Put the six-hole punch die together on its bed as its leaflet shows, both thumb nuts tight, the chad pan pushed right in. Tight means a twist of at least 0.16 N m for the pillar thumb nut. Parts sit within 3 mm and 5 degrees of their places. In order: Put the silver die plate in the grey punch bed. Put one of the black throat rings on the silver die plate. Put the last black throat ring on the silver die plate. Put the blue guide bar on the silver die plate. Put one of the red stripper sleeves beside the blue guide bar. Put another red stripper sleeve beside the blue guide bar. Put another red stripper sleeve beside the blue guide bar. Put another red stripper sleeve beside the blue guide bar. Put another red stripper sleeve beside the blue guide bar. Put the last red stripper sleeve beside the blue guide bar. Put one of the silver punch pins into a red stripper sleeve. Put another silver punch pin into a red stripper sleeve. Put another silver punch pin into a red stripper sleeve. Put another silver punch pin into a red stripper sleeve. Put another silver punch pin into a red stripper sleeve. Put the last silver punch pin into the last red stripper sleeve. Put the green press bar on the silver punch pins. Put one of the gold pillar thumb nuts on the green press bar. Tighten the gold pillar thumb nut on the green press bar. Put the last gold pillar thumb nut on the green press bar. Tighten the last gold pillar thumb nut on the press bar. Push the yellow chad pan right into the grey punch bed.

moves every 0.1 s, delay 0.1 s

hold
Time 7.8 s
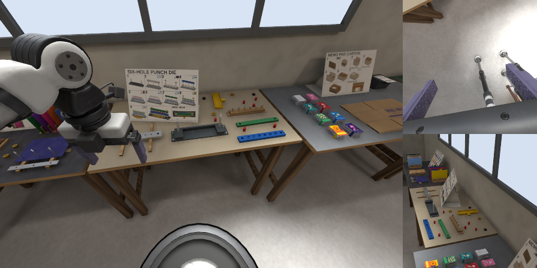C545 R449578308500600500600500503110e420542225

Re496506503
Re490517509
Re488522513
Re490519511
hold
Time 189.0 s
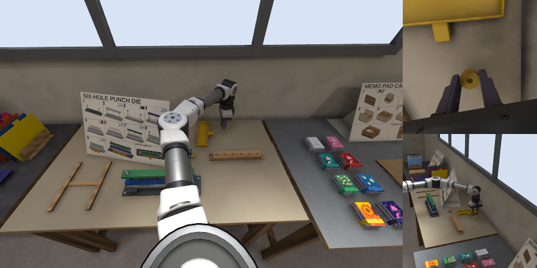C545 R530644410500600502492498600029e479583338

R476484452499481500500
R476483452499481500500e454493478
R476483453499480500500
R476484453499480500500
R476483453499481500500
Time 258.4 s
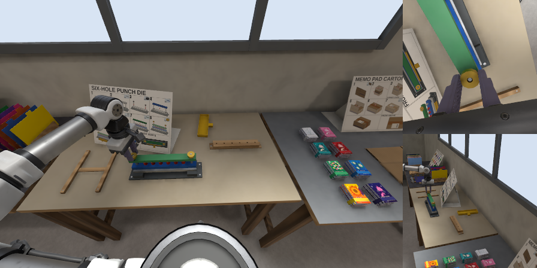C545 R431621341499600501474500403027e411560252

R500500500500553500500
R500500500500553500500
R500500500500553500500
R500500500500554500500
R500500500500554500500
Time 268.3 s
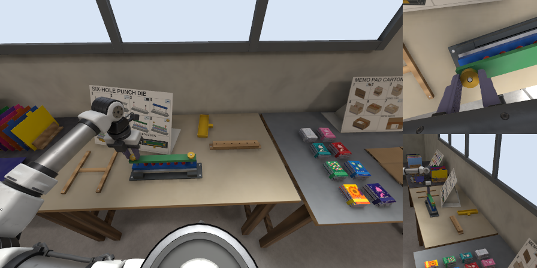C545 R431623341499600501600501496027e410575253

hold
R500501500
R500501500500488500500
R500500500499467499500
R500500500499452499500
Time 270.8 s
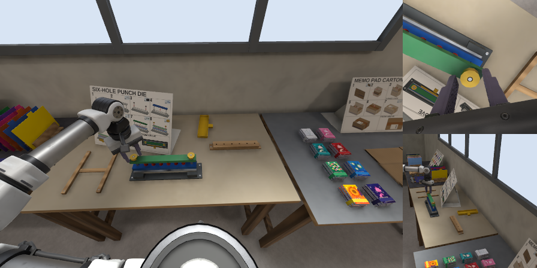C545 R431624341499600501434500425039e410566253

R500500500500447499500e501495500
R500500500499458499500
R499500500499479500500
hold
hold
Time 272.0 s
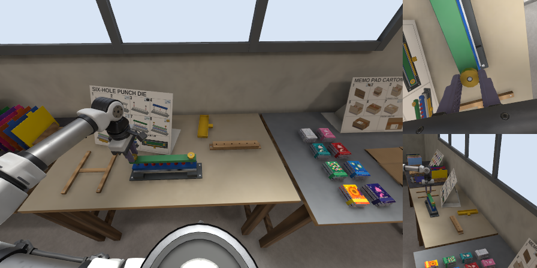C545 R430624341500600500496500400027e411563253

hold
R500500500501512500500
R500500500501534500500
R500500500500549500500
R501500500501554500500
R500500500501555500500
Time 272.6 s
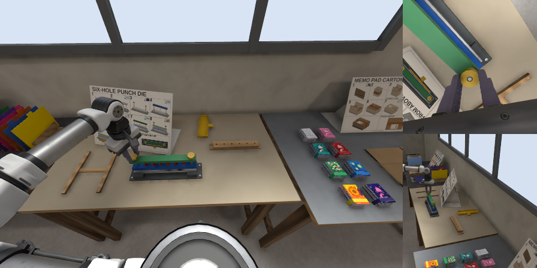C545 R430624341500600500447500415027e411564253

R500500500500555500500e499509501
R500500500500554500500
R500499500500554500500
R500499500500555500500
R500499500500555500500
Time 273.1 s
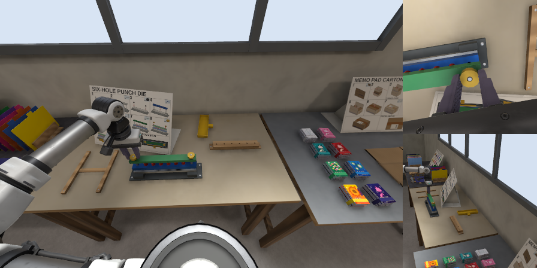C545 R431624342499600500400499499027e410568253

R500499500500555500500
R500499500500555500500
R500499500500555500500e499508499
R499499500500555500500
R499499500500555500500
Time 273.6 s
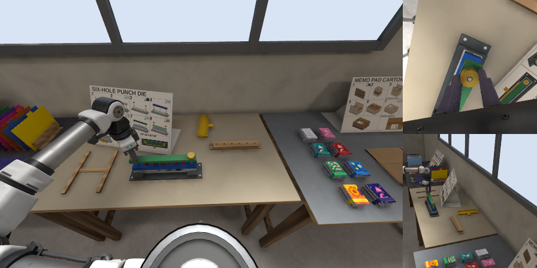C545 R431624341499600500446499584027e410571253

R499499500500554500500
R499499500500554500500
R499499500500555500500
R499499500500555500500
R499499501500555500500
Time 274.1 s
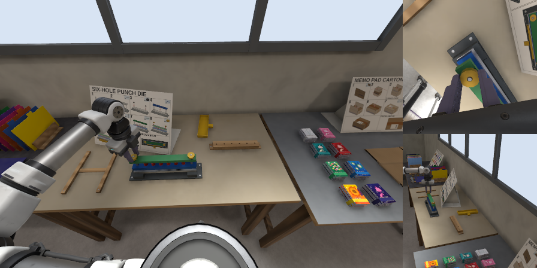C545 R431624341499600500542500591027e410574254

R499499501500555500500e500506502
R499499501500555500500
R499499501500543500500
R499499501501522500500
hold
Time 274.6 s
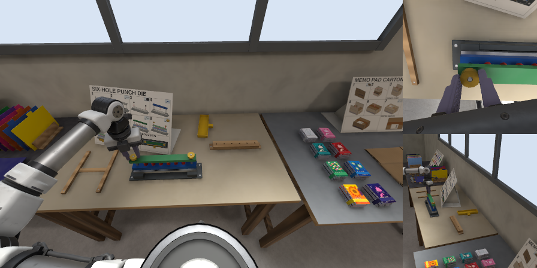C545 R431623341500600500596500528028e410575254

R500499500
hold
R500499500500502500515
hold
hold
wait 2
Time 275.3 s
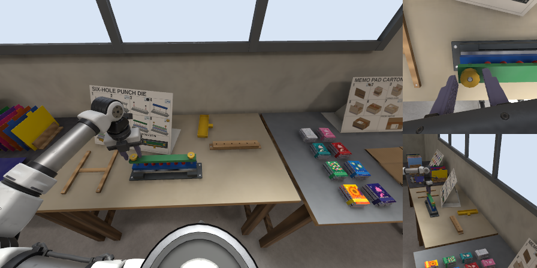C545 R431622341500600501597500525042e410575253

R500500500
R500500500500489500500
R500500500500469500500
R500500500500455500500
R500500500499450500500
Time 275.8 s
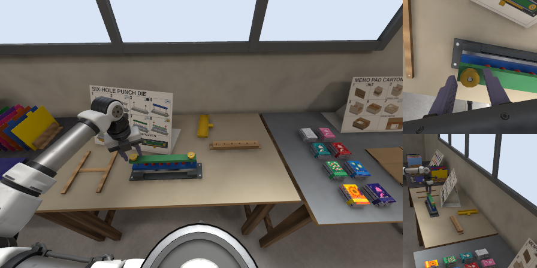C545 R431622341500600501586500551042e410574253

R500500500499449500500
R500500500500449500500
R500500500500449500500e500499500
R500500500500449499500
R500500500500449500500
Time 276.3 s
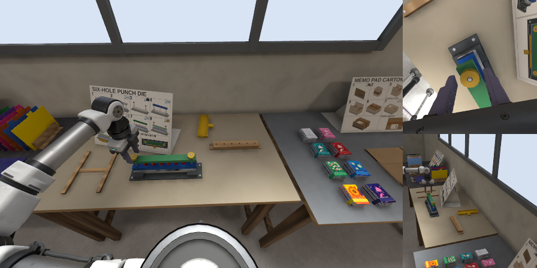C545 R430623342500600500509500600042e410573254

R500500499500449500500
R501500500500449500500
R500500500500449500500
R500500500500449500500
R500500500500449500500e500498499
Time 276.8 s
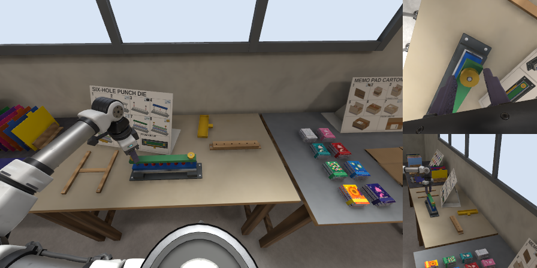C545 R431624341500600500425500566042e410571254

R500496500500460500500
R500490500500480500500
R507485502500492500505
R519483505500492500500
R531487508500488500500
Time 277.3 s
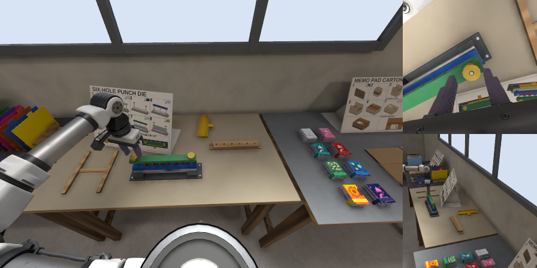C545 R433619342500600500403500523042e410568254

R539495510500485500500
R542502512500483500500
R542505514500482500500
R541507516500481500500
R539507518500481499500
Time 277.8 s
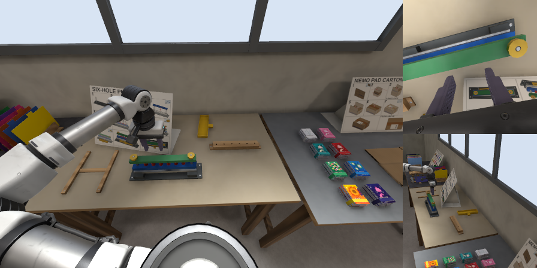C545 R453618349499600501400499494047e413564266

R538508519500481499500
R536508520500482500500
R535509522500482500500
R534509523500482500500
R533509524500481500500e518506535
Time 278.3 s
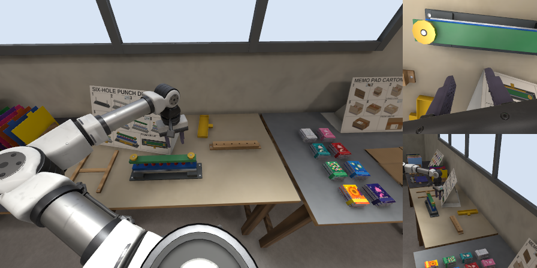C545 R473623360500600500408500460047e419563285

R531510526500481500500e520505534
R530510527501482500500e522503533
R529509529501482500500e523504532
R528510530500482500500
R526510531500482500500
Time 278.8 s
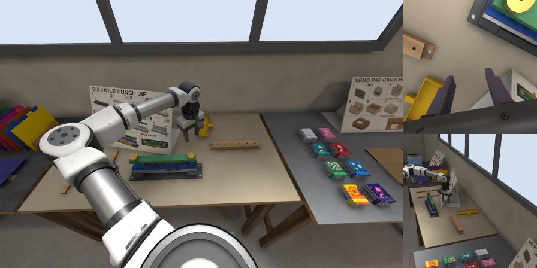C545 R489627375500600500427500432047e430564303

R525510533501482500500
R523509534501481500500
R522510536500481500500
R521510538500482500500
R520510539501482500500
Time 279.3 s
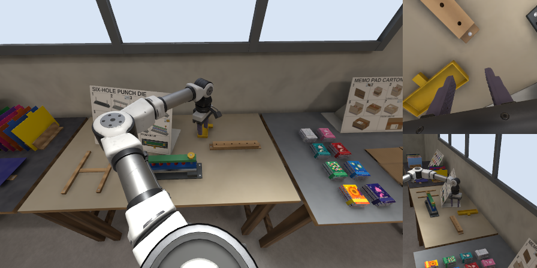C545 R502633393500600500454500411047e446568319

R518510540501482500500
R516509540501483500500
R514508539501484500500
R511508534501486501500
R508509527501489501500
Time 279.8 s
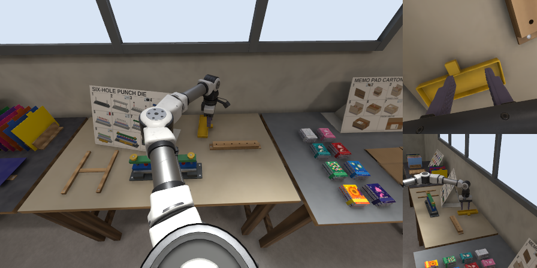C545 R510637413500600500484500401047e468573331

R506510519501492500500
R502510510
R500507504501499500500
hold
hold
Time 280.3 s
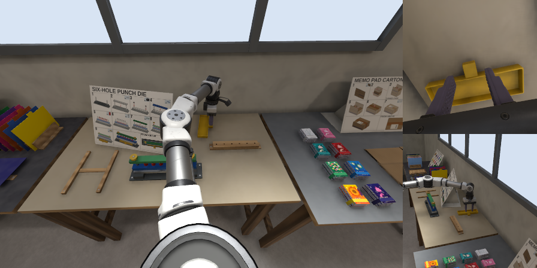C545 R512642420500600501494501400047e480577335

R500500500
hold
hold
hold
R500501500
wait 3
R500506500
R500513499
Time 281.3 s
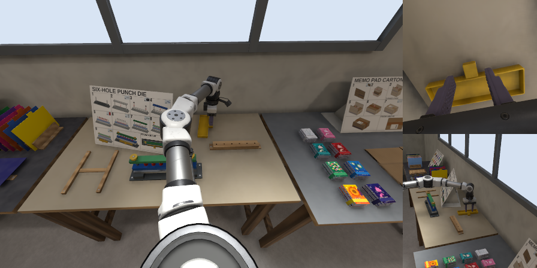C545 R512642420500600501494501400047e480577335

R501518499
R500519500
R500516500
R500511500
hold
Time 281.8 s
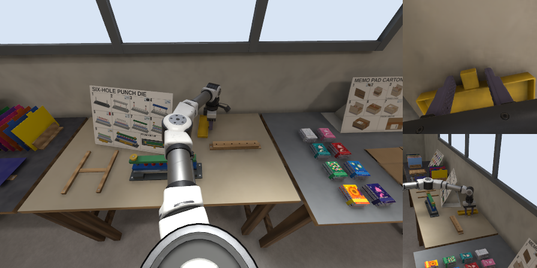C545 R512651420500600501494501400047e481582335

hold
R501500500500500500460
R500500500500500500460
R500500500500500500460
hold
R500500500500500500461
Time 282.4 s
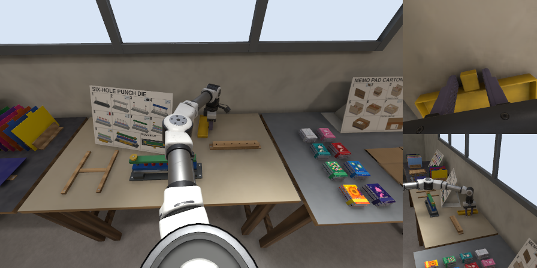C545 R512651420500600501494501400032e481582335

hold
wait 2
R500493499
R498485496500501500500
R492478484500506500500
R484475469500512500500
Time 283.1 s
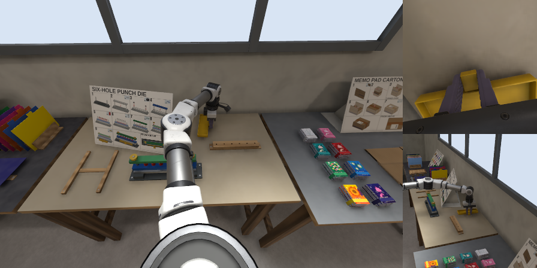C545 R516651418500600501491501400023e481582334

R479476459499516500500
R477477454499518500500
R476478452499519500500
R476477452499519500500
R476478452499519500500
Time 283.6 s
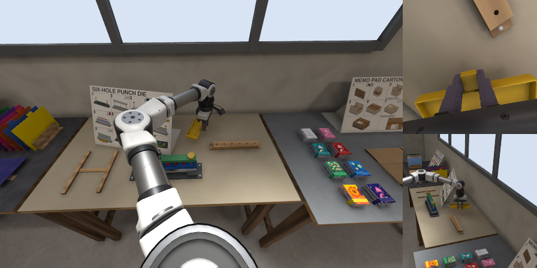C545 R502637399500600502466502406023e452570323

R476478453499519500500e460490465
R476478453499519500500e463490463
R476478453499519500500
R476479452499519500500
R476480452499520500500
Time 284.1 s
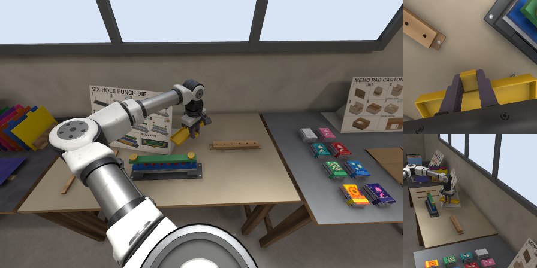C545 R490625374500600502436501423023e431563304

R475483451499520500500
R475486451499520500500
R475489451499520500500
R475492451499520500500
R475495451500520500500e482507446
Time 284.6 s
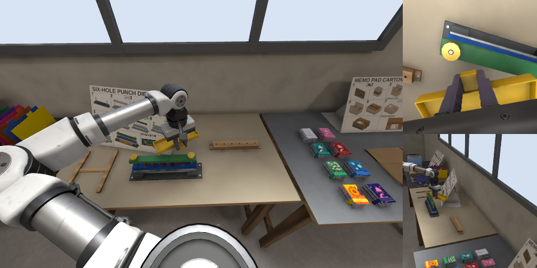C545 R477617348500600501413500451023e418559279

R475498450500520500500e485512444
R475500450499519500500
R476503453499519500500
R481515461499516500500
R487527472500512500500
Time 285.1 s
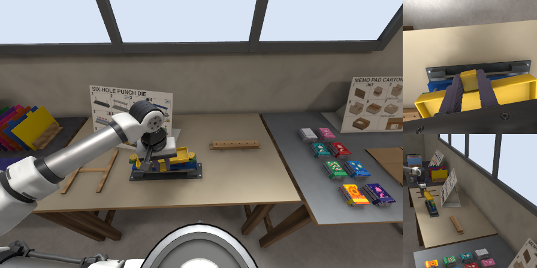C545 R464616322499600501401500484023e411564249

R493531485500506500500
R497528494500502500500
R499525499
R500523500
R500522500
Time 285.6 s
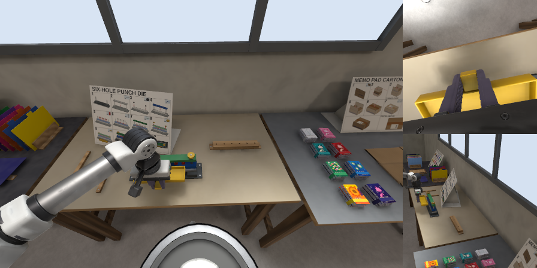C545 R460631314500600500400500495023e410573239

R501522500
R501523500
R500523500
R500520501
R500516501e500513500
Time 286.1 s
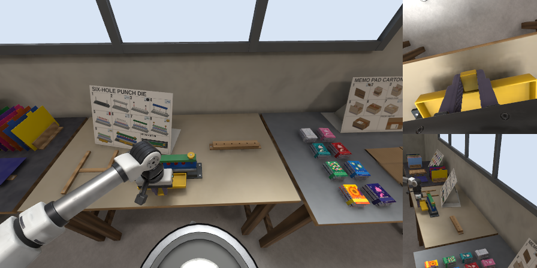C545 R460644314499600500400499495023e410579239

R500511500e500509499
R500507499
R500503500
hold
hold
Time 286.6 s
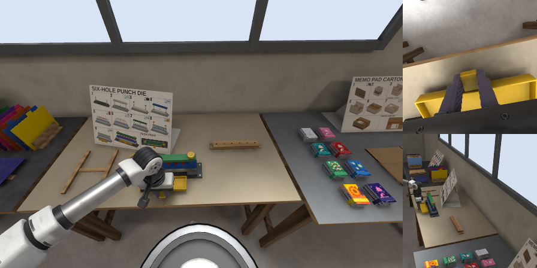C545 R460648313499600500400499495023e410581239

hold
R500501503
R500502507501501499500
R500503511
R500502514
R500501518
